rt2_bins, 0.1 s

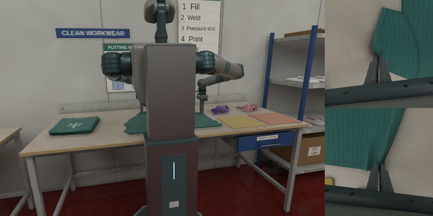R 623 -466 816, 1 0 -100, 100 0 1, 4. L 754 45 827, 0 0 -100, -100 -1 0, 4. Base. Camera -951 202 1285, 95 -19 -24, -20 -98 -2

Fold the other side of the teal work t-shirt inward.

0 127 128 132 128 126 128 255 123 128 139 128 128 128 255 128 128 128
